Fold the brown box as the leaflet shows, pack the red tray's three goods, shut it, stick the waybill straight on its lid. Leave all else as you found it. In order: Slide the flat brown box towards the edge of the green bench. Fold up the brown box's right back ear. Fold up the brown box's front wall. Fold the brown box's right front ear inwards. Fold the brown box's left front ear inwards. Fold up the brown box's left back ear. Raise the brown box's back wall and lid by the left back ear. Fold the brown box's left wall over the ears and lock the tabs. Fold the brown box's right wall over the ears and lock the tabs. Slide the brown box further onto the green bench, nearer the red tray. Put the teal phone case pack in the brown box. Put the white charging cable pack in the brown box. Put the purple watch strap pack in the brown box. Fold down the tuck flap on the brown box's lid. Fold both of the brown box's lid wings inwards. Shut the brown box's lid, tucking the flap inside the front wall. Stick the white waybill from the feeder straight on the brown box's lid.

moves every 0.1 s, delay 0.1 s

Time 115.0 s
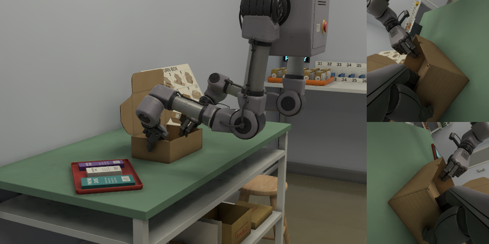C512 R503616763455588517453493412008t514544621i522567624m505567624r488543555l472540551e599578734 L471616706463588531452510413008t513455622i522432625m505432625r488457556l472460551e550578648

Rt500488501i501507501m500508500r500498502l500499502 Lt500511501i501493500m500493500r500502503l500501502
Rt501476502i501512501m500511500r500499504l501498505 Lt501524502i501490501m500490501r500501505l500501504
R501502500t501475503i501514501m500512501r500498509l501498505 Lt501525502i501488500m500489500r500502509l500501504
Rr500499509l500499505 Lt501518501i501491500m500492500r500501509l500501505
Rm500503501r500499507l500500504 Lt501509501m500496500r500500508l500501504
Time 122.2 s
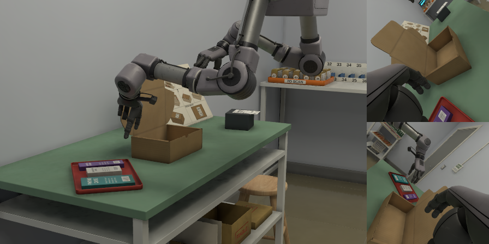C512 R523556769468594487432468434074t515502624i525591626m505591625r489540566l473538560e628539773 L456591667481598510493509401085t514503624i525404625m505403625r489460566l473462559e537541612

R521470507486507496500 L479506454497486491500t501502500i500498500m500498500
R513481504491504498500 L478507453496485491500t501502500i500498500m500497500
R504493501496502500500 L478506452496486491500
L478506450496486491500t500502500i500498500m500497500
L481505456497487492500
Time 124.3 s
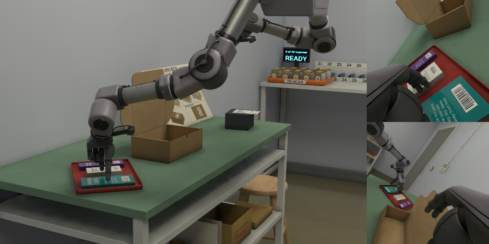C512 R529548770470593477427462444074t515502624i525591626m505591625r489540566l473538560e640522793 L443616639500600500524500403093t515507624i525399625m505400625r489460566l473462559e519535615

L501501500
L501503500
L501505500
L501505499499500500500
L501505499
L501505500
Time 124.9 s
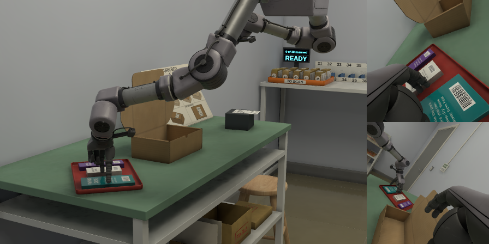C512 R529548770470593477427462444074t515502624i525591626m505591625r489540566l473538560e640522793 L443618639500600499524500403093t515507624i525399625m505400625r489460566l473462559e519535615

L500505500
L500505500
L500505500
L500505500
L500505500
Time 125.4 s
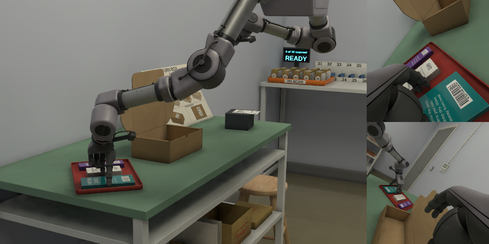C512 R529548770470593477427462444074t515502624i525591626m505591625r489540566l473538560e640522793 L443621639500600499524500403093t515507624i525399625m505400625r489460566l473462559e517535617

L499504500
L500504500
hold
hold
hold
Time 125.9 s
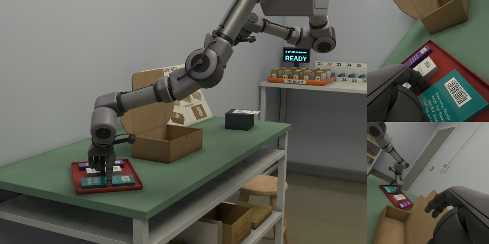C512 R529548770470593477427462444074t515502624i525591626m505591625r489540566l473538560e640522793 L443622639500600499524499403093t515507624i525399625m505400625r489460566l473462559e516534618

Lt500499500i500503500m500502500
Lt500495500i499506500m500505500
Li499506500m500505500
Lt500496500i499506500m500505500
Lt500496500i499506500m500505500
Lt500496500i499506500m500505500
Lt500501500i500501500m500505500
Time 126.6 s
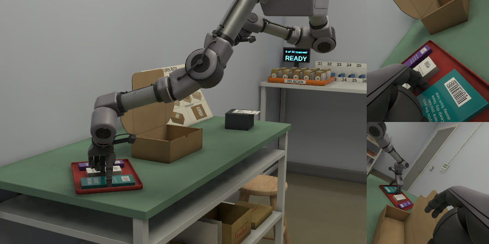C512 R529548770470593477427462444074t515502624i525591626m505591625r489540566l473538560e640522793 L443622639500600499524499403078t515501624i525409625m505407625r489460566l473462559e516534618

Lt500501500m500505500
Lt500495500i500503500m500501500
Lt500488501i500506501m500502500r500500498l500500498
Lt500483501i499508501m500504500r500500497
Lm500506500r500500497l500500497
Lt501486501i499509500r500500497
Lr500500497l500500498
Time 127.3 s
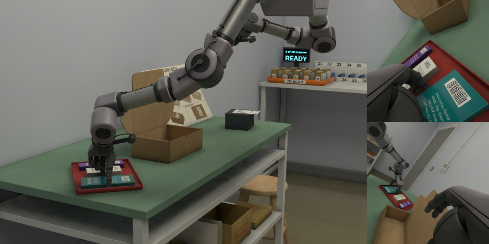C512 R529548770470593477427462444074t515502624i525591626m505591625r489540566l473538560e640522793 L443622639500600499524500403075t514500624i524410626m505410625r489460563l473462557e516534618

Lr500500497l500500498
Lt502486501r500500497l500500498
hold
L500498500i499508500r500499497l500499498
L499486500
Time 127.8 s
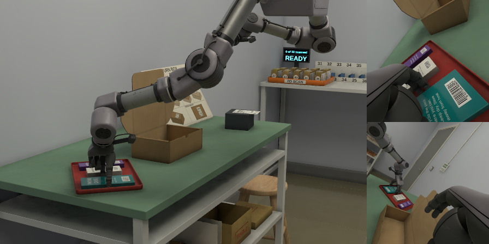C512 R529548770470593477427462444074t515502624i525591626m505591625r489540566l473538560e640522793 L443622639500600499524500403075t515500625i524411625m505410626r489460559l473462554e516534618

L499475500
L501473500500499500500r500499498l500499498
L503478501500498499500
L504484502501495500500
L504486504501493500500
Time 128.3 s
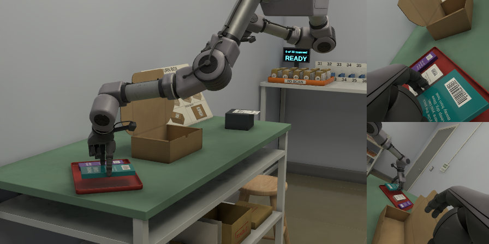C512 R529548770470593477427462444074t515502624i525591626m505591625r489540566l473538560e640522793 L444611639500600499526499403075t515500625i524411625m505410626r488458556l472461551e523535610

L507488505500490500500
L509489506500487500500
L512492507500484500500
L514493509500482500500
L514494510500482500500
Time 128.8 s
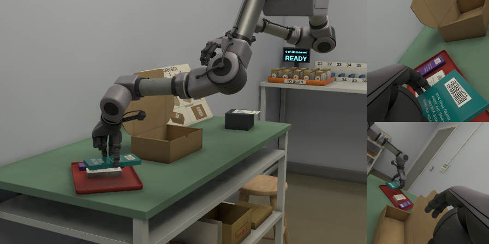C512 R529548770470593477427462444074t515502624i525591626m505591625r489540566l473538560e640522793 L448606642500600499547499412075t515500625i524411625m505410626r488458556l472461551e535537605

L513495509501483500500
L511496508501484500500
L511497508500485500500
L512497508500485500500
L512496508500484500500
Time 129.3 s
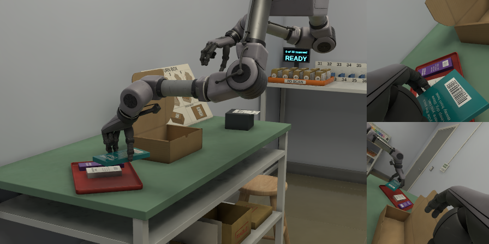C512 R529548770470593477427462444074t515502624i525591626m505591625r489540566l473538560e640522793 L454604647500600500570500429075t515500625i524411625m505410626r488458556l472461551e548541608

L511496507500484500500
L511496508500485500500
L511496508500485500500
L512497508500485500500
L512497508500485500500
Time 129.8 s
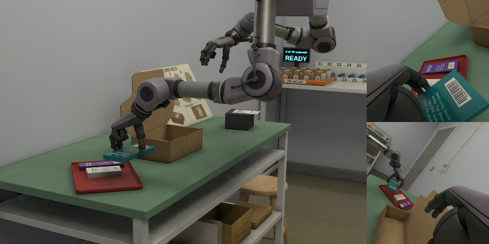C512 R529548770470593477427462444074t515502624i525591626m505591625r489540566l473538560e640522793 L460601651500600500587500451075t515500625i524411625m505410626r488458556l472461551e559544615

L512496508500484500500
L511497507500484500500
L511497508500484500500
L511496508500485500500
L512496508499485500500
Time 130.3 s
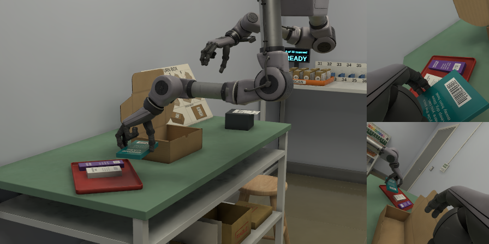C512 R529548770470593477427462444074t515502624i525591626m505591625r489540566l473538560e640522793 L466600655500600501597500478075t515500625i524411625m505410626r488458556l472461551e568546627

L512496507499485499500
L511497508500486499500
L506498505500491500500
hold
hold
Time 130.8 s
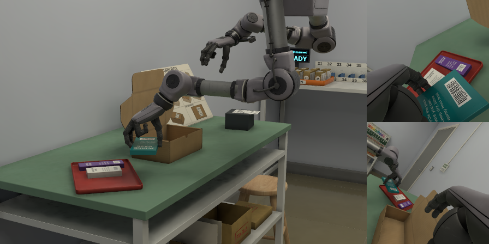C512 R529548770470593477427462444074t515502624i525591626m505591625r489540566l473538560e640522793 L471598659500600500600500499075t515500625i524411625m505410626r488458556l472461551e573547637

hold
B500500499
B500497492
B499493479
B499488463
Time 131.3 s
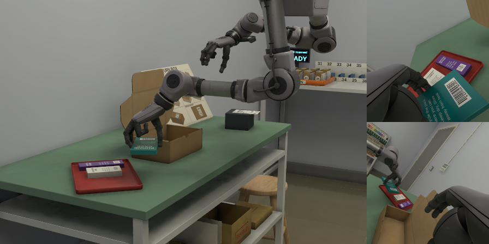C512 R530548771469593478426462445074t515502624i525591626m505591625r489540566l473538560e643522792 L470598660500600500600500498075t515500625i524411625m505410626r488458556l472461551e572547638

B498483449
B497479437
B497477428
B497476426
B497476425
